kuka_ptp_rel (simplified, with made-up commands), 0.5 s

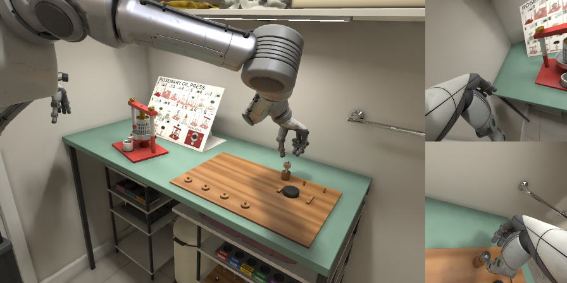R joints 33 75 -65 92 33 -55 97, 613 -593 966, -1 0 -100, 70 -72 -1, 39, tips 14 23 134, 26 78 135, 7 79 135, -11 44 71. L joints -7 14 -36 144 -30 -114 55, 370 236 1032, 0 0 -100, -82 -57 0, 104, tips 9 10 133, 25 -112 135, 6 -113 135, -11 -113 131. Torso joints 906. Base. Camera -316 -718 1370, 84 38 -38, 43 -90 3

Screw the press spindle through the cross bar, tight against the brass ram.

R: PTP_REL {A1 -1.77, A2 -3.29, A3 -0.03, A4 -3.71, A5 -3.23, A6 1.58, A7 1.63}
